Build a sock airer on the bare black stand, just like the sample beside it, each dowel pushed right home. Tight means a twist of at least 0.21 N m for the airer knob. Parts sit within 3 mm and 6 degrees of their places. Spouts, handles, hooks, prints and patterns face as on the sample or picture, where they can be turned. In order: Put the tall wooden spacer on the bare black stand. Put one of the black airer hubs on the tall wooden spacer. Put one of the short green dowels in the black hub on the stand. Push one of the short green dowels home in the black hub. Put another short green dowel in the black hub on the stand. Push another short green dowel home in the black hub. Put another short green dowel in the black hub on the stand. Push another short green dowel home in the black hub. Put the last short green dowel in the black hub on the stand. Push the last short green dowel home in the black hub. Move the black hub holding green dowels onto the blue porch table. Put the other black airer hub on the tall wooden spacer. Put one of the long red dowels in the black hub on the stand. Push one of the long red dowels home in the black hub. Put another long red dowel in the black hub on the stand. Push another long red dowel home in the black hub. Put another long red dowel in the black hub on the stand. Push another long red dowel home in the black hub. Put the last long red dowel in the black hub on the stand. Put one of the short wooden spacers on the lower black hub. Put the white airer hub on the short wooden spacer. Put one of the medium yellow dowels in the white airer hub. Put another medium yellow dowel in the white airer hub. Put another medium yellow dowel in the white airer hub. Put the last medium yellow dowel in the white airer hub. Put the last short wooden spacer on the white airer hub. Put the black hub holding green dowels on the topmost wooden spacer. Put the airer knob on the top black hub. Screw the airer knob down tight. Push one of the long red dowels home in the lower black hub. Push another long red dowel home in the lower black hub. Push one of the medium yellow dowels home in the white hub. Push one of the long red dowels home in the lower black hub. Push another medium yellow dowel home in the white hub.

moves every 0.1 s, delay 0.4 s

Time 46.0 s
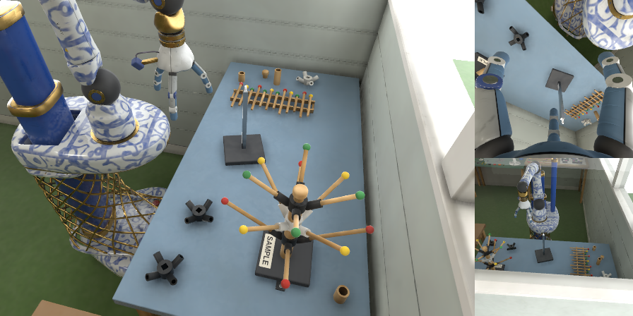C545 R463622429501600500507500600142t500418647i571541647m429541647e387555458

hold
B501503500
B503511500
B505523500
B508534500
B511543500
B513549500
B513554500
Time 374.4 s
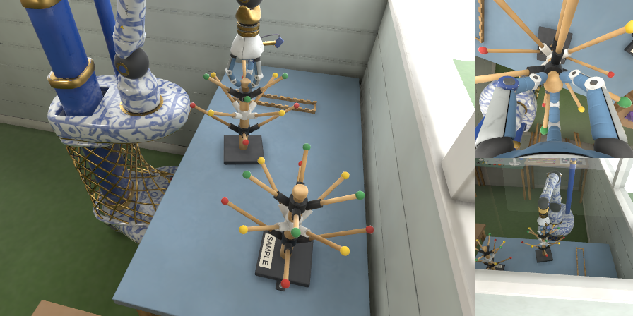C545 R507630459500600499469500405024t500480644i517509645m482512645e432557491

R499502501500509500500t501522488i464493475
Rt501522488
Rt501522488
hold
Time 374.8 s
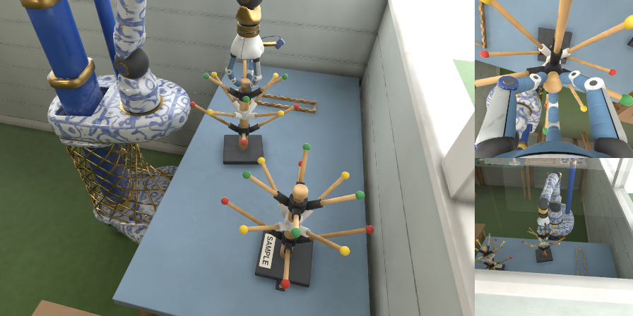C545 R507630459500600500462500408024t500480644i515510645m480511645e433557491

hold
hold
Rt501522488i464492476m528475477
hold
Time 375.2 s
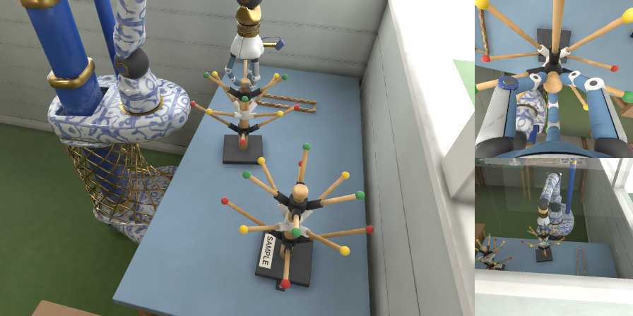C545 R507630459500600500453500411024t500480644i515510645m480511645e433557491

hold
hold
Rt501522488i465491476m529476477
hold
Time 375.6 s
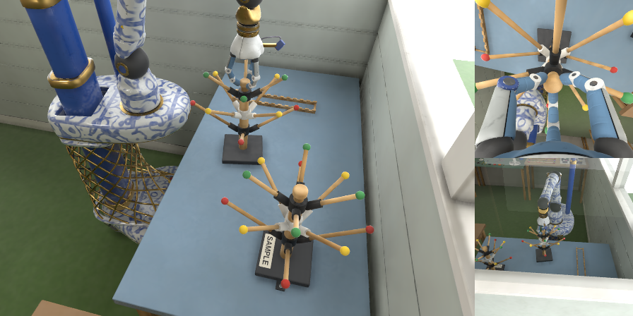C545 R507630459500600500453500412024t500480644i514511645m480510645e433557491

hold
hold
Rt501522488i466490476m530477477
R500503500500498500500t501514494i478493488m520485489
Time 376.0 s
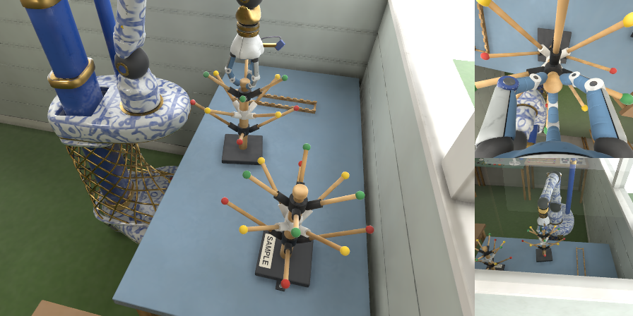C545 R507630459500600500453500412024t500480644i514511645m479510645e433557491

R500503500500492500500t500502499i496499499m504497499
R500503500500486500500t500499500i501500500m500501500
R500503500500483500500t500499500i501501500m500501500
R500501500500483500500t500499500i502500500m500501500
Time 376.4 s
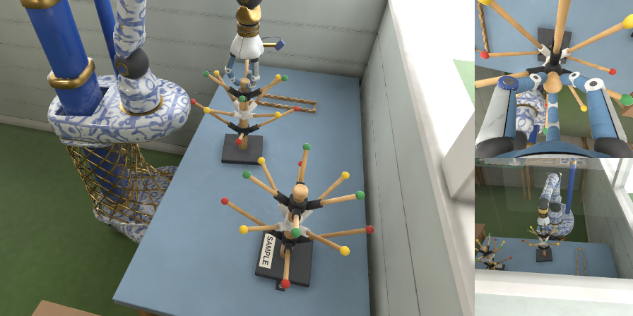C545 R507630459500600500453500412024t500480644i514511645m479510645e433557491

R499497500500487500500t500498500i502501500m499501500
R498496501500493500500t500491500i511505500m494505500
R499497501500497500500t500488501i512505500
R500499500t500492502i510503501m496504501
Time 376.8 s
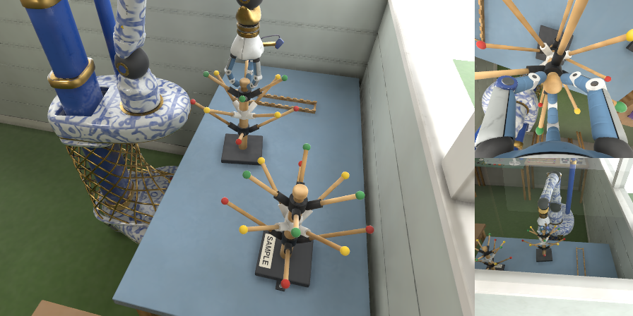C545 R507631459500600500470500405029t500478645i515513645m477511646e433557491

hold
hold
R500494500
R500487500i501500500m500501500
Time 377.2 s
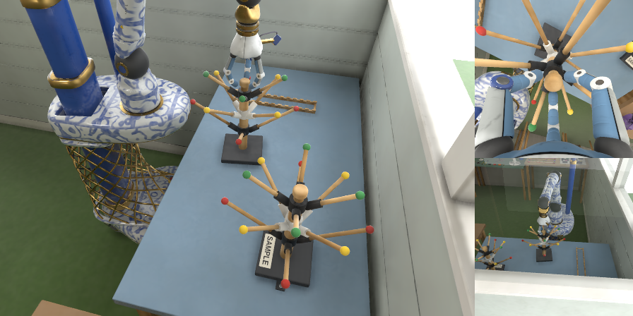C545 R506630460500600500482500402044t500469645i524516645m473514646e432557491

R500477500
R499469500500499500500
R493471501500494500500
R485480502500488500500
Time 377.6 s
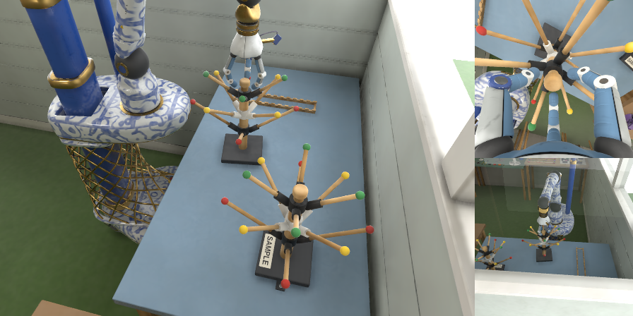C545 R506629460500600500482500402051t500466647i528517646m471516647e432557491

R475489504500479500500
R466495506501472501500
R458499508501465501500
R454503509500460501500
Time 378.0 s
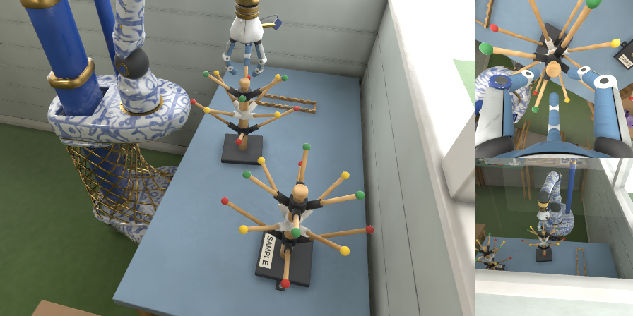C545 R505618460500600500486500401051t500466647i529517646m471517647e430557491

R453508509500457501500
R456514508500457501500
R459523505501457501500
R462530502501459501500
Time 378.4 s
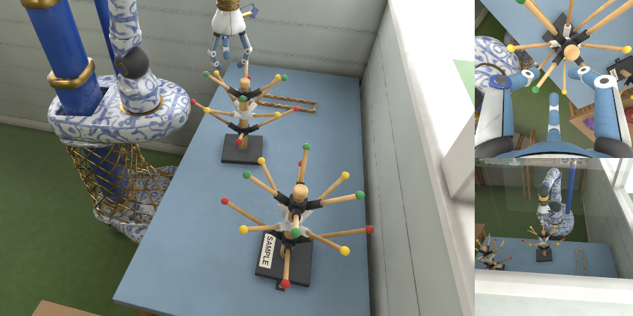C545 R491615462500600500525500403051t500466647i529517646m471517647e418554497

R468536497501462501500e480503508
R474538495500466501500
R481535494500474501500
R486530494500482501500
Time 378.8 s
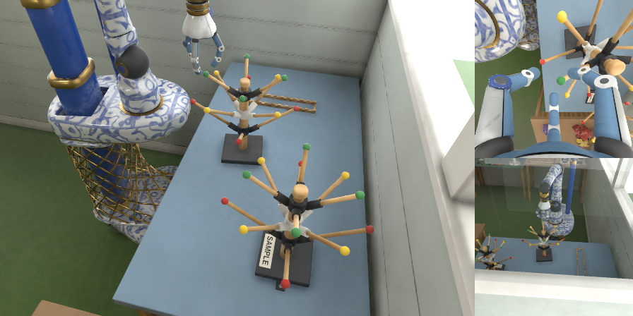C545 R472621465501600499578499438051t500466647i529517646m471517647e400555504

R492522496500490500500
R497514499500495500500
R499507499
hold
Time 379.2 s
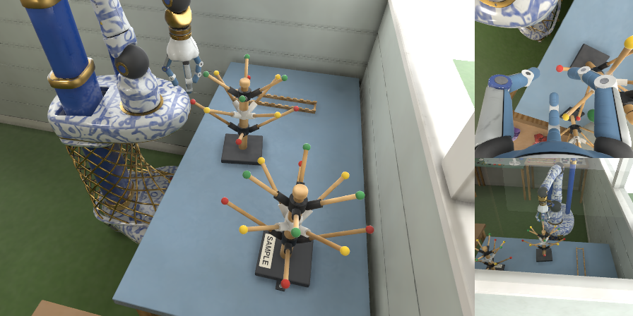C545 R461637464500600500598500482051t500466647i529517646m471517647e394556506

hold
hold
hold
R500504500
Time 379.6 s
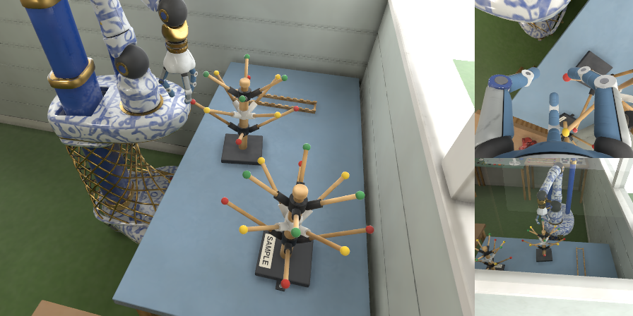C545 R458644462500600500600500493051t500466647i529517646m471517647e394556505

R500508500
R500513499
R501516498500500499500
R501512497
R502504495
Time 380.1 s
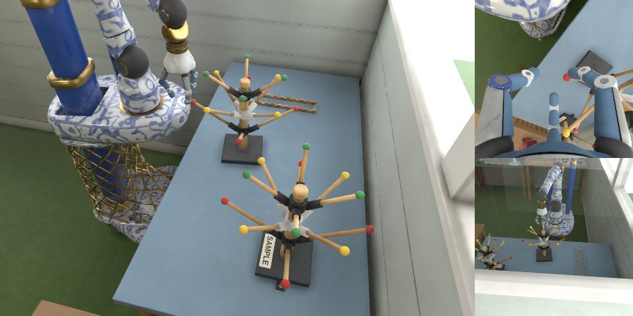C545 R458644462500600500600500493051t500466647i529517646m471517647e395556505

R501500495
R501499495
hold
hold
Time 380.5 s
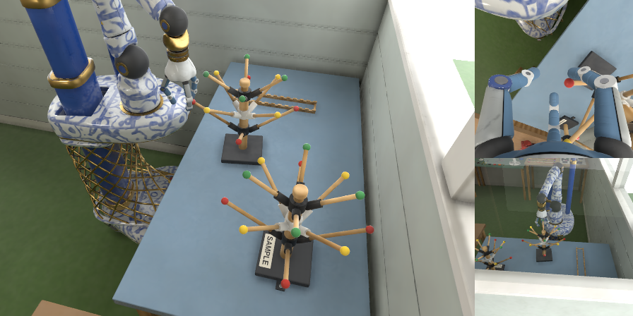C545 R459650461501600500600499493051t500466647i529517646m471517647e397555504

hold
R500499499
R500499498
hold
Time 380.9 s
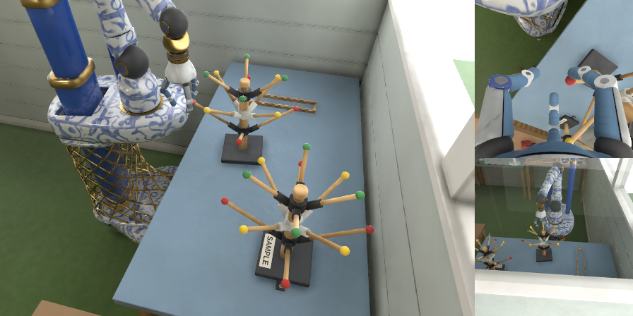C545 R459650460501600500600499492052t500466647i530517646m471517647e398555503

Ri499501501
hold
hold
R500497502i499500500
R499492503
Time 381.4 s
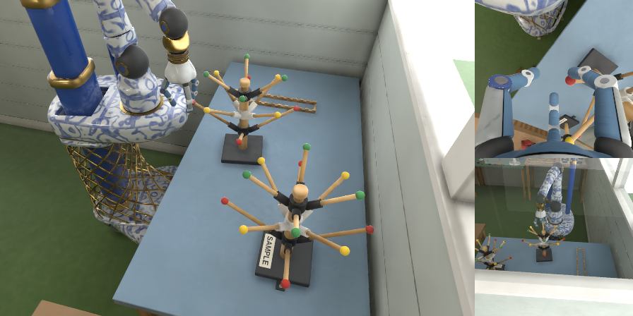C545 R459650459501600500600499492052t500466647i530517647m471517647e399555503

R499483501
R499475497501501499500
R501474486504503496500
R504478475507505494500
R511483464509509491500
R518486459511512490500
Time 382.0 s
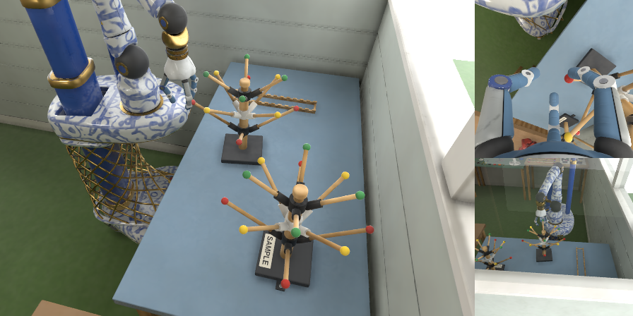C545 R459646460501600500600499493052t500466647i529517647m471517647e396555504

R526490455513513489500
R533497453514514489500
R538506455514515490500
R539513459514514491500
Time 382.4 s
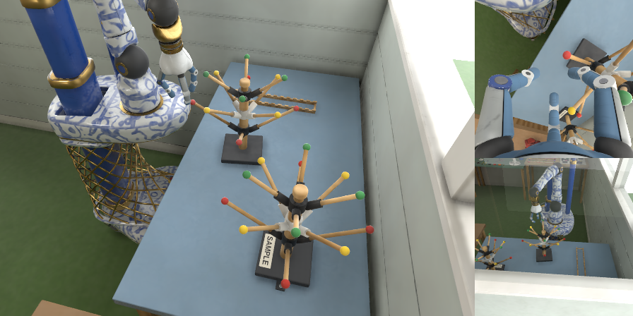C545 R461636450511599509598491484052t500466647i529517647m471517647e400555501

R538519466514513492500
R536522475513512493500
R531521485510509494500
R524519492507507496500
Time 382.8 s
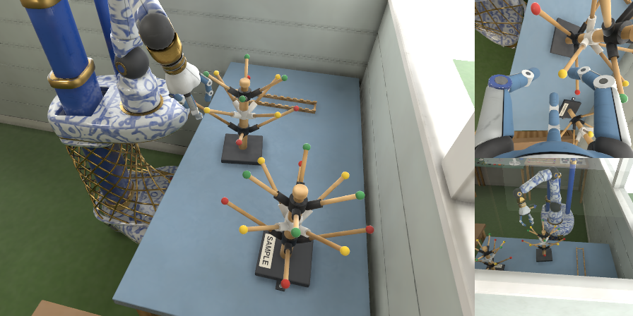C545 R475634431528593525591483462052t500466647i529517647m471517647e424556487

R517515497505505497500
R511510501
R505505501
hold
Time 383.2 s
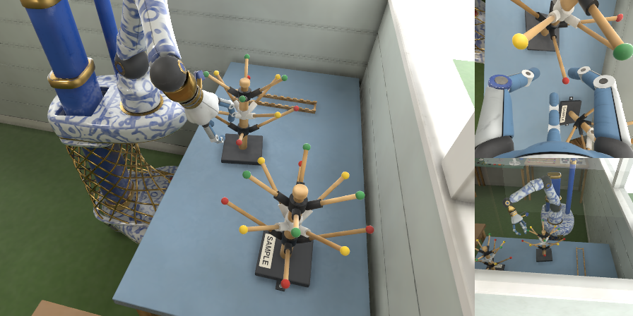C545 R491642420541583536582483445052t500466647i529517647m471517647e440565471

hold
hold
hold
hold
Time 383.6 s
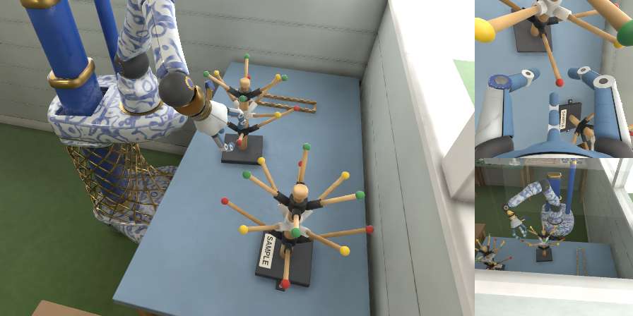C545 R496647419545581538579484441052t500466647i529517647m471517647e444568467

R502504503
R505509505501500500500
R508511507
R508510507
R506504506
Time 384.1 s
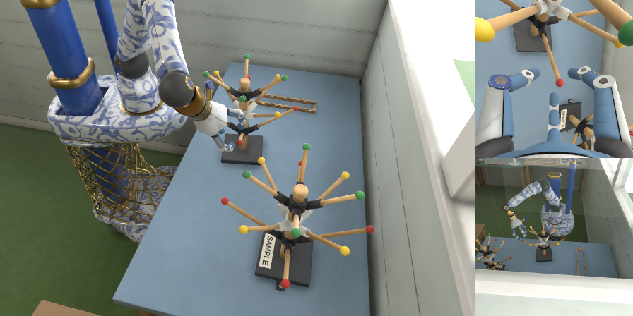C545 R496647420545581538579484441052t500466647i529517647m471517647e444568468

R503498505
R502495503
R502495502
R502497501
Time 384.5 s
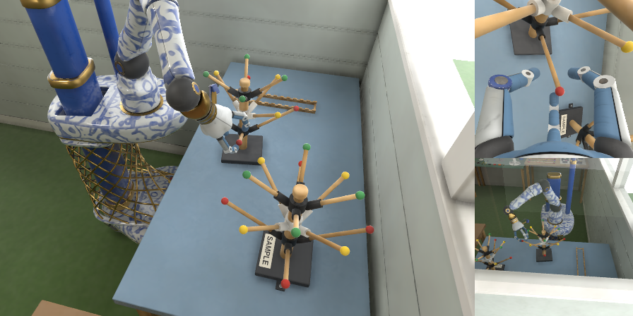C545 R499651423545580539579484441052t500466647i529517647m471517647e445568468

hold
hold
hold
R497498498
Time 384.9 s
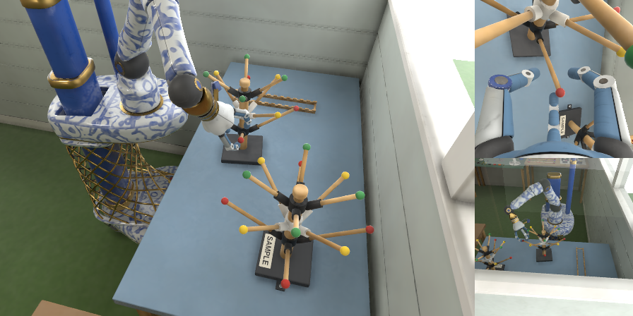C545 R500650424545580539579484441052t500466647i529517647m471517647e445568469

R494496495
R493488491
R495480488500501502500
R506476486499504506500
R519477487497507511500
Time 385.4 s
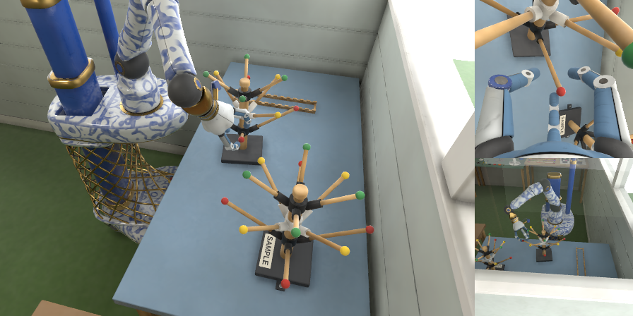C545 R500649424545580539579484441052t500466647i529517647m471517647e445567469

R532477488495510515500
R538477489494512518500
R539480496493514519500
R537484505491516519500
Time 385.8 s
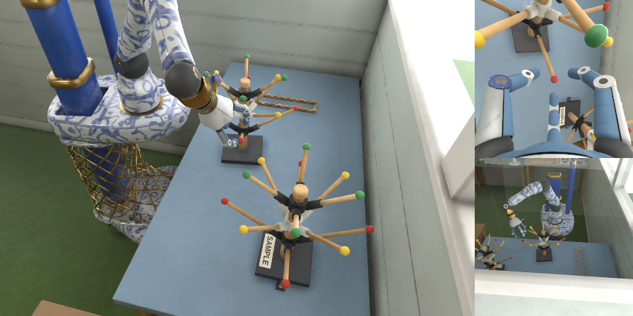C545 R499642419543582537578487439052t500466647i529517647m471517647e444568468

R530489518489516517500
R522495527489516515500
R514499529490513511500
R508503525492509508500
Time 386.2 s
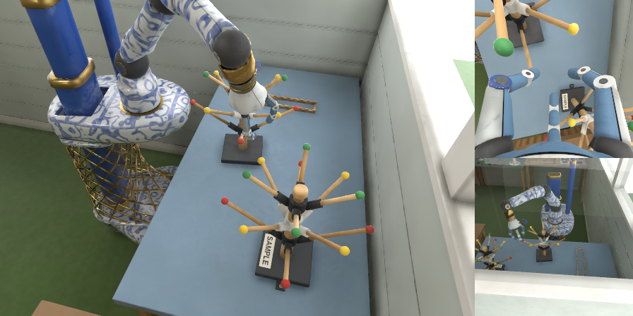C545 R515632415523595522566502425052t500466647i529517647m471517647e455574468

R504505517495506505500
R503506510497504503500
hold
R500501501
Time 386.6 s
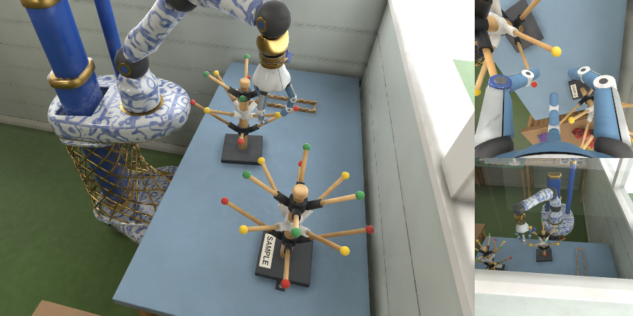C545 R523631425505600505548501412052t500466647i529517647m471517647e463576479

R500500500
hold
hold
hold
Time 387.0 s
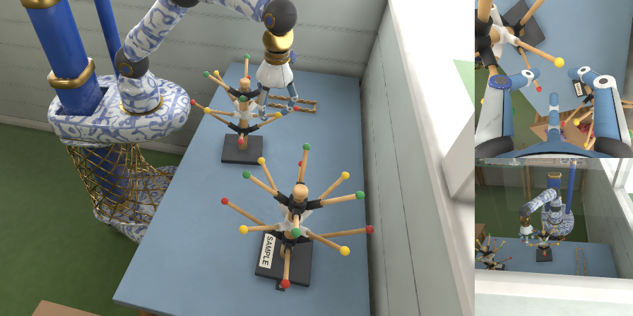C545 R524632429501600500543500410052t500466647i529517647m471517647e464575484

R500504500
R500510501
R500515501
R499517501
R498511503
R498502504
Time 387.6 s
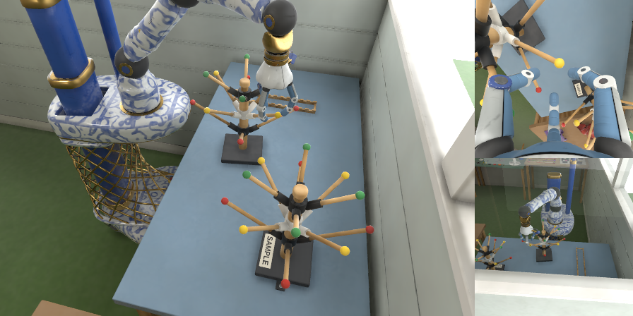C545 R524633429502600501544500410052t500466647i529517647m471517647e464575484

R497497504
R498495503
R499495503
R499496502
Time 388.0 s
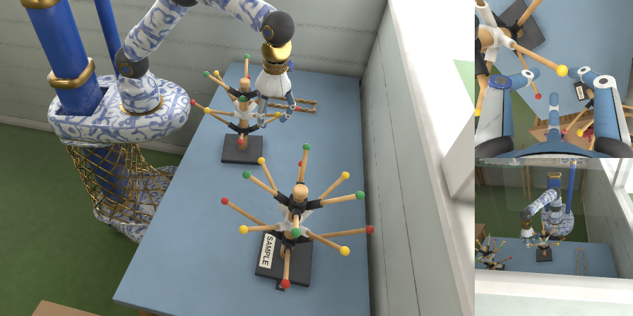C545 R523639430501600501544500410052t500466647i529517647m471517647e464575486

R499498501i500499499
hold
hold
Ri501499500
